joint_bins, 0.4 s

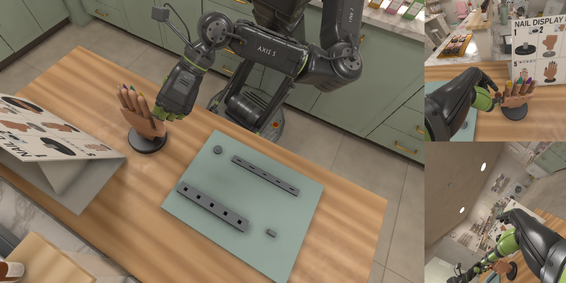R joints 22 35 20 108 -90 51 -121, 522 -300 341, 32 93 17, 94 -33 5, 96, tips 15 -12 123, 21 106 124, 4 106 125, -13 107 122, -28 104 102. L joints 73 33 -60 90 43 -77 89, 642 129 174, 23 -45 -86, -87 -49 2, 5, tips 15 -33 124, 15 -61 125, 7 -43 72, -10 -40 65, -21 -39 59. Torso joints 438. Base. Camera 806 459 643, -36 -33 -87, -69 72 1

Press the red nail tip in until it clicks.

128 128 128 128 128 128 128 255 128 128 128 128 128 128 128 128 128 128 128 128 128 128 128 127 129 129 129 130 129 127 12 128 128 128 128 128 128 128 128 129 128 128 129 128 128 128 128 128 128 128
